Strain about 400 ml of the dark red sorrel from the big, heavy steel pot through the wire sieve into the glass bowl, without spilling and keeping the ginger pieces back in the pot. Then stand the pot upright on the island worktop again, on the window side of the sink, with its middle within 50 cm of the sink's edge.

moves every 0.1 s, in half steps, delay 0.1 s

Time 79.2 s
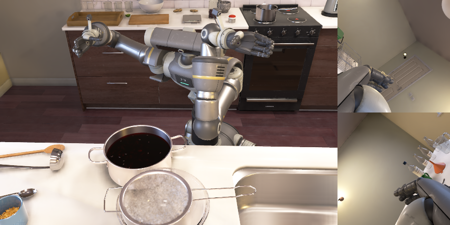C534 R418605530562488423424512437081t513490603i518589604m503590605r489590602l476588586e419644649 L553575442492486401400499509081t513510603i518411604m503411605r489410602l476412586e529657461

hold
Lt506497501i500497499m500499500
Lt531478501i501492497m500492499r500497499
Lt548452489i503479488m500481496r499489496l498496498
Lt542431472i504474481m500470487r497477488l495492494
Lt509426460i504478481m500472483r496475483l492487489
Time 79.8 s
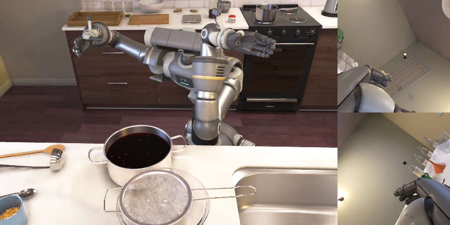C534 R418605530562488423424512437081t513490603i518589604m503590605r489590602l476588586e419644649 L553575442492486401400499509076t543491604i519402600m503401604r489406601l476411585e529657461

Lt488447469i502488488m500485490r497482486l492488488
Li501496496m500491492r499493493l495494494
L500500500t492491494i500501500m500497497
Lt496498500i499515508m501507505r500504504l499499499
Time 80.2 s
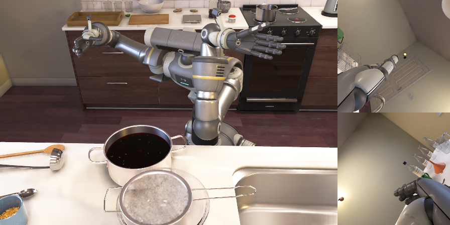C534 R418605530562488423424512437081t513490603i518589604m503590605r489590602l476588586e419644649 L553575442492486401400499509026t553417564i522383586m503374589r486381584l468400575e529657461

Lt501502502i498535509m501530513r501519511l501508505
Lt503504503i498543500m501547508r502537510l504525509
Lt503503502i499531493m500543498r503541502l505537503
Lt503503501m500526494r502531495l504530496
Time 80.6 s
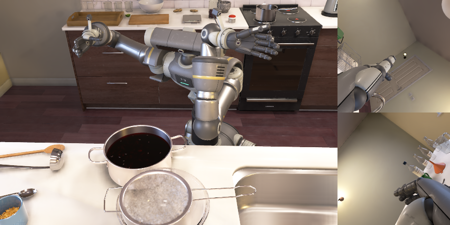C534 R418605530562488423424512437081t513490603i518589604m503590605r489590602l476588586e419644649 L553575442492486401400499509000t552417565i520418595m504403600r487402596l469410582e529657461

Li500505497m500510496
Lt501501501r500506497
Lm500501499r500503498l501503498
Rt506503501i500503499m500501500
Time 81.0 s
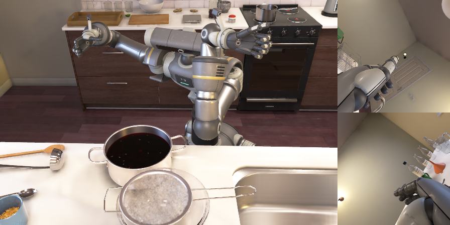C534 R418605530562488423424512437081t513490603i518589604m503590605r489590602l476588586e419644649 L553575442492486401400499509000t554419566i520432588m504429594r489432590l473440578e529657461

Rt531522501i501508497m500508499r500503499
Rt548548489i503521488m500521494r499511496l498504498
Rt542569472i504526481m500528489r497523487l495508494
Rt509574460i504522481m500525486r496526483l492513488
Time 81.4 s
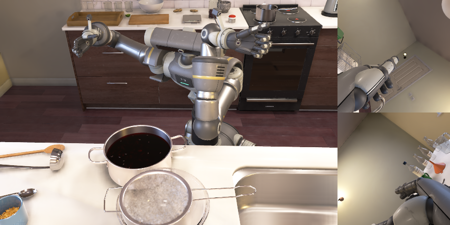C534 R418605530562488423424512437076t543509604i519598600m503599604r489594601l476589585e419644649 L553575442492486401400499509000t554419567i520433588m504429593r489434589l474442577e529657461

Rt489553469i502512488m500518487l492512488
Rt483528483i501505495m501508493r498509492l495506494
Rt493509494i500500499m501502498l498503497
Rt496502499i499485509m500491506r500497502l499501499
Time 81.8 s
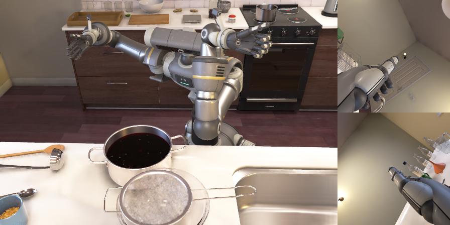C534 R418605530562488423424512437026t554583564i522617585m503627588r485620584l468600576e419644649 L553575442492486401400499509000t554419567i520433588m504429593r489434589l474442577e529657461

Rt501498502i498464510m500470512r502481511l501493504
Rt502496503i498457502m500454507r503460511l503476508
Rt504496503i498468494m500458498r503458504l505464503
Rm500475494r502468496l504470497
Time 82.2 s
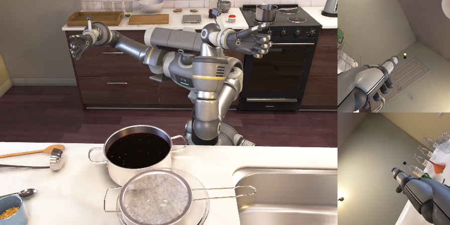C534 R418605530562488423424512437000t552583565i520583595m504596600r487599595l469590582e419644649 L553575442492486401400499509000t554419567i520433588m504429593r489434589l474442577e529657461

Ri500495497r501485495
Rt500499501m500497498r500493497
Rr500497498l501497497
hold
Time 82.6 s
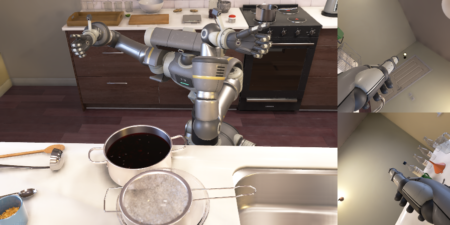C534 R418605530562488423424512437000t554581567i519568588m504571594r489568590l473560579e419644649 L553575442492486401400499509000t554419567i520433588m504429593r489434589l474442577e529657461

L500496500499500498500
L502492499498498491500
L502486499497496487500
L502482499497494481500
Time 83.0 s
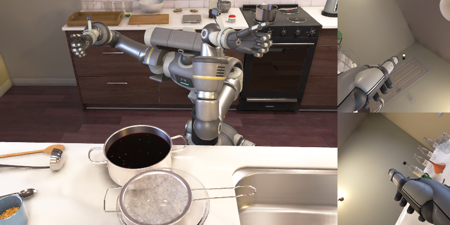C534 R418605530562488423424512437000t554580567i520568588m504571593r489566589l474558576e419644649 L553574442492485401400502508000t554419567i520433588m504429593r489434589l474442577e530657460

L502476499494494476500
L503472497493492471500e520504493
L502466499492490465500e520502493
L500462500492488461500e529502491
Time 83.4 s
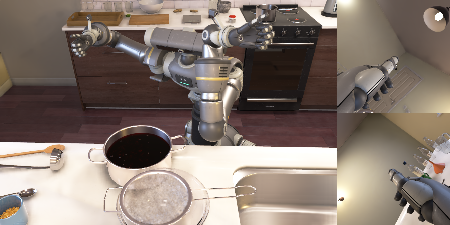C534 R418605530562488423424512437000t554580567i520568588m504571593r489566589l474558576e419644649 L554569442494483402402519503000t554419567i520433588m504429593r489434589l474442577e534657459

L498460500491486456500e538502489
L496458501490484452500e542504488
L491456502486480449500e544504489
L487454503485478445500e548504490
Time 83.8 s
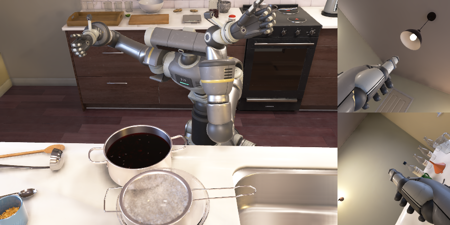C534 R418605530562488423424512437000t554580567i520568588m504571593r489566589l474558576e419644649 L554560442498478403414550491000t554419567i520433588m504429593r489434589l474442577e541657457

L484454504486476443500e554502491
L482456508482474440500e558502492
L475460508480470439500e562504493
L469466507479468437500e565502496
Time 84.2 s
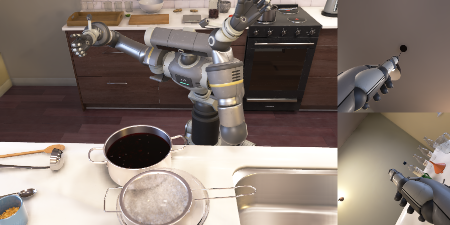C534 R418605530562488423424512437000t554580567i520568588m504571593r489566589l474558576e419644649 L551550443504467406446579470000t554419567i520433588m504429593r489434589l474442577e553658455

L468470510477468436500e568500499
L469476515473466437500e572500502
L465484514468466438500e575500505
L464492513466466440500e576498509
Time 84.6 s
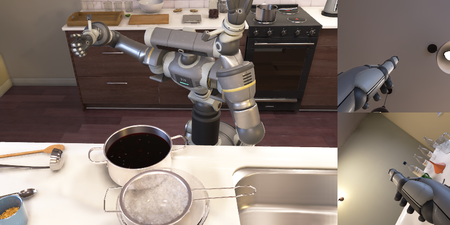C534 R418605530562488423424512437000t554580567i520568588m504571593r489566589l474558576e419644649 L544543446507449414497586448000t554419567i520433588m504429593r489434589l474442577e567657454

L467498516464466441500e577496514
L472506522459468444500e578494518
L475516525456470447500e579494520
L481522524453474451500e580492525
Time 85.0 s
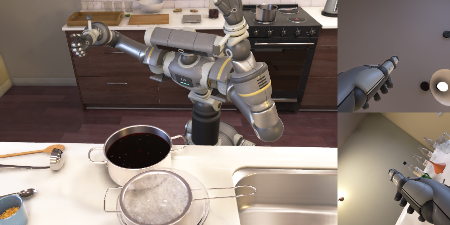C534 R418605530562488423424512437000t554580567i520568588m504571593r489566589l474558576e419643649 L536541450499426433546559434000t554419567i520433588m504429593r489434589l474442577e583657457

L491526529449476456500
L503528536447480464500
L509534537446486468500e574486540
L515538539445490473500e572482543
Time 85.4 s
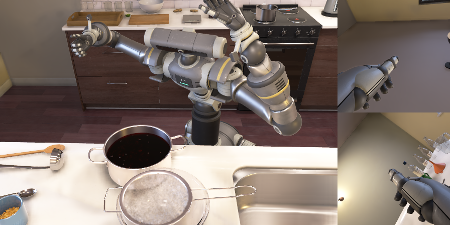C534 R418605530562488423424512437000t554580567i520568588m504571593r489566589l474558576e419644649 L534546457482409462571515431000t554419567i520433588m504429593r489434589l474442577e600655464

L522540545443496479500e563482543
L523544547445502482500e554484541
L517552546449510483500e541484533
L504566542455520482500e524488521
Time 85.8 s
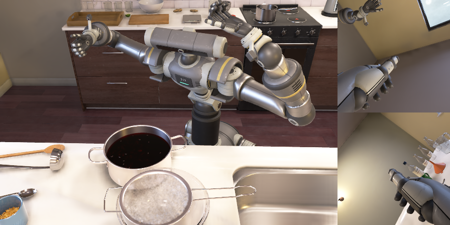C534 R418605530562488423424512437000t554580567i520568588m504571593r489566589l474558576e419644649 L537555468466406500573474437000t554419567i520433588m504429593r489434589l474442577e614651473

L475584535462530472500e500494500
L443598531469536459500e476494479
L416606528476536448500e454490463
L402610527480532439500e444486459
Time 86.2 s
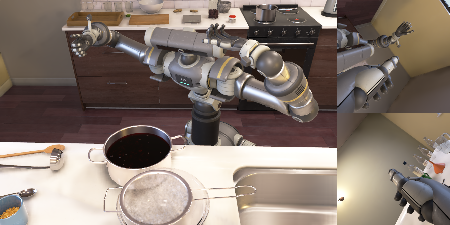C534 R418605530562488423424512437000t554580567i520568588m504571593r489566589l474558576e419644649 L532573477452419534551443436000t554419567i520433588m504429593r489434589l474442577e615649474

L402612528480528433500e438478459
L409612532478524432500e435470463
L420612529476518432500e436466469
L434610524473512429500e440460476
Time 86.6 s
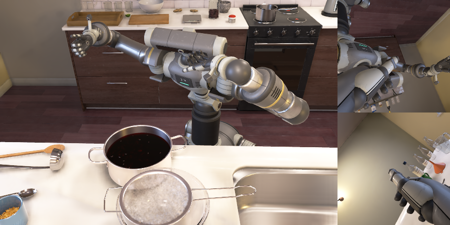C534 R418605530562488423424512437000t554580567i520568588m504571593r489566589l474558576e419644649 L510599483431455556503420440000t554419567i520433588m504429593r489434589l474442577e602645465

L448606518468508430500e444452484
L461602508466504431500e447452489
L473596499464500433500e450450493
L484586492463496437500e453450498
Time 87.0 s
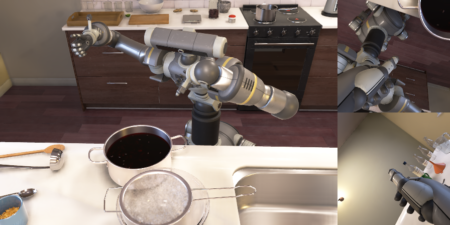C534 R418605530562488423424512437000t554580567i520568588m504571593r489566589l474558576e419644649 L498624488425507566457420459000t554419567i520433588m504429593r489434589l474442577e590635461

L494576484462492441500e458448504
L504564476461490444500e461446508
L510554470460488446500e463452509
L513542466461488451500e464454511
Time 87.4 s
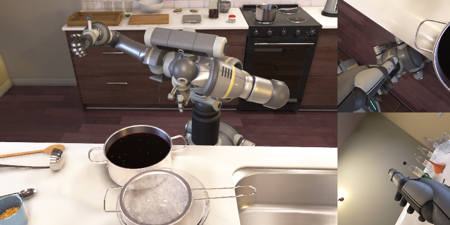C534 R418605530562488423424512437000t554580567i520568588m504571593r489566589l474558576e419644649 L497642484437557553425438476000t554419567i520433588m504429593r489434589l474442577e581624462

L517532465461486457500e470458513
L521520466462486461500e478460515
L521514466466486464500e478464515
L519508468469486469500e480468513
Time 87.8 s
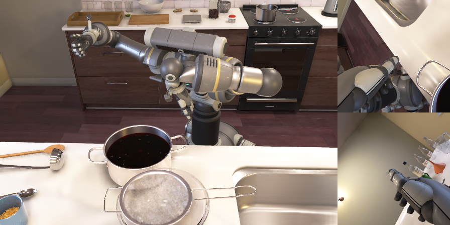C534 R418605530562488423424512437000t554580567i520568588m504571593r489566589l474558576e419644649 L502651475457586527410461482000t554419567i520433588m504429593r489434589l474442577e574615464

L520502472472488474500e484472514
L519498476475490477500e484476513
L514496477478492482500e487480511
L513496483483492485500e493482511
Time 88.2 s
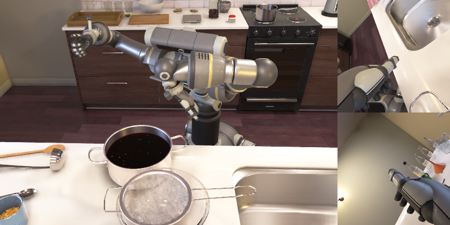C534 R418605530562488423424512437000t554580567i520568588m504571593r489566589l474558576e419644649 L507652468475597504405477480000t554419567i520433588m504429593r489434589l474442577e571609467

L511496488488494491500
L506498493491496494500
L503500497
hold
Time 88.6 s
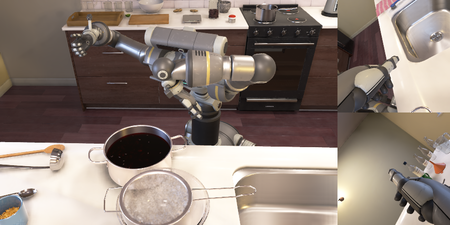C534 R418605531562488423424512437000t554580567i520568588m504571593r489566589l474558576e419643649 L509651465483598493404482478000t554419567i520433588m504429593r489434589l474442577e569606469

hold
hold
hold
R501506490504500501500 L498502500
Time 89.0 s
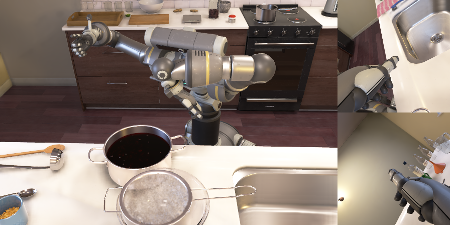C534 R418605530562488423424512437000t554580567i520568588m504571593r489566589l474558576e419643649 L509651465484598493404483478000t554419567i520433588m504429593r489434589l474442577e569606469

R501510480508500502500 L498504500
R503518466511500505500 L500506500
R502526453515498506500 L500508500
R502536435523498508500 L500512500
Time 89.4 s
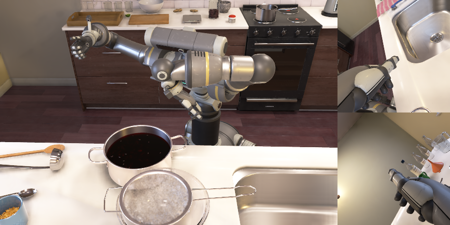C534 R419608526563493422423514437000t554580567i520568588m504571593r489566589l474558576e415645644 L509652465484598493404483478000t554419567i520433588m504429593r489434589l474442577e569607469

R503544422529500509500 L498514500
R505546417530502512500 L499514498
R507544417532500512500 L500514498
R509546418532500512500 L502514500
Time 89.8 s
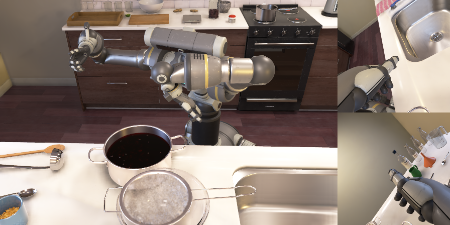C534 R419617511563512423423521440000t554580567i520568588m504571593r489566589l474558576e403657620 L509654465484598493404483478000t554419567i520433588m504429593r489434589l474442577e569608468

R506548419534500513500 L500514500
R506548421534500513500 L500514500
R507546425532498512500e496482410 L500514500
R506546427532498512500 L500514500e502500500
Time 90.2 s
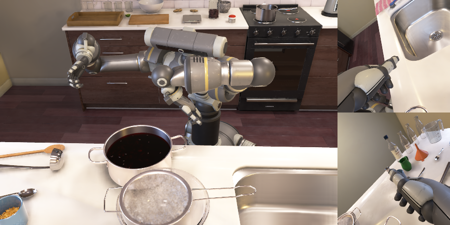C534 R421628493561537430421527446000t554580567i520568588m504571593r489566589l474558576e399658596 L509657465484598493404483478000t554419567i520433588m504429593r489434589l474442577e569609467

R506544429532500512500 L500514500
R505544431532500512500 L500512500
R506544436532500512500 L500514500
R506544437532500512500 L500514500
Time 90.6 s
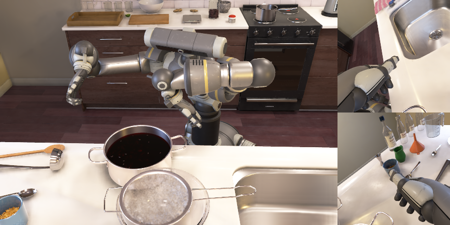C534 R422639478557558442418532452000t554580567i520568588m504571593r489566589l474558576e400653577 L509660465484598493404483478000t554419567i520433588m504429593r489434589l474442577e569609467

R505544439532500512500 L500514500
R505544441532500512500 L500514500
R504544443532500512500 L500514500
R506542446532500512500 L500514500
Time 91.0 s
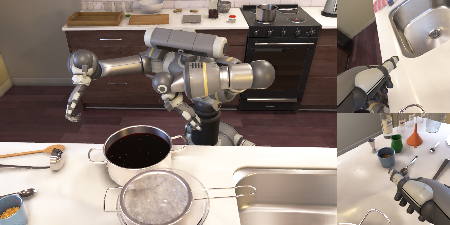C534 R423649465551575459415535460000t554580567i520568588m504571593r489566589l474558576e406649560 L509664465484598493404483478000t554419567i520433588m504429593r489434589l474442577e569611466

R505540448532500512500 L500514500
R505542450532498512500 L500514500
R504542452532498512500 L500514500
R505540458530500512500 L500512500
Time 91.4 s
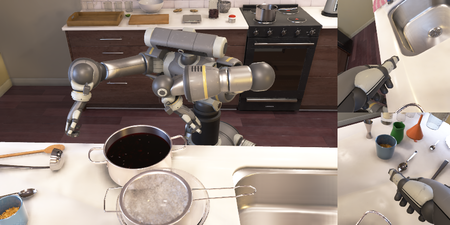C534 R424658454544587479413536468000t554580567i520568588m504571593r489566589l474558576e416644544 L509667465484598493404483478000t554419567i520433588m504429593r489434589l474442577e569612465

R503536464528500511500 L500512500
R503530472522500510500 L500510500
R502522478518500509500 L500508500
R500516485513500505500
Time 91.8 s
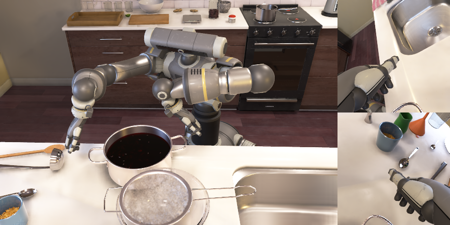C534 R425666447537593498410535475000t554580567i520568588m504571593r489566589l474558576e430640531 L509669465484598493404483478000t554419567i520433588m504429593r489434589l474442577e569613465

R502510492508500502500 L500502500
R501504496 L500502500
hold
R498500500
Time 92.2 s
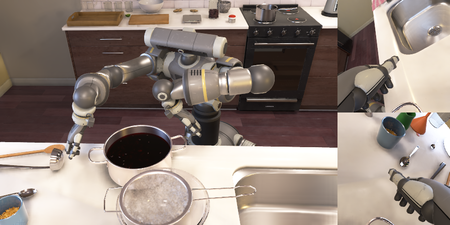C534 R425669445534594505409535477000t554580567i520568588m504571593r489566589l474558576e437639526 L509670465484598493404483478000t554419567i520433588m504429593r489434589l474442577e569614464

hold
hold
hold
R501510504 L501506504498500508500
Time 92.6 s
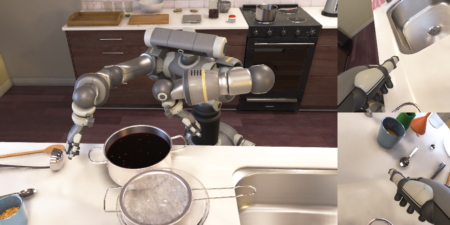C534 R425669445534594505409535477000t554580567i520568588m504571593r489566589l474558576e437639526 L509670465484598493404483478000t554419567i520433588m504429593r489434589l474442577e569614464

R502520509 L502516507496502517500
R503530513500502500500 L504526507496502524500
R503538513 L504532509495502528500
R502544509 L502540509495502521500e534540488
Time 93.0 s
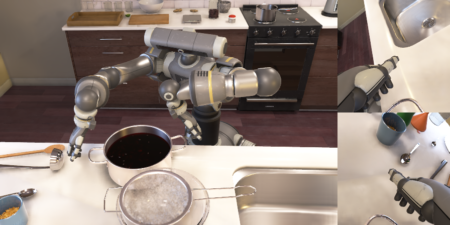C534 R425674447534594504409534478000t554580567i520568588m504571593r489566589l474558576e433642528 L509674466471595490407469480000t554419567i520433588m504429593r489434589l474442577e574616464

R501548504 L501546504497502512500
R501550502 L500548500
R501546502i500496498m500495498r500496498l500496498 L498546500500500502500i499504498m500505498r500504498l500504498
R502536500i500495496m500494496r500494496l500496497 L496538501i499505496m500506496r500506496l500504496
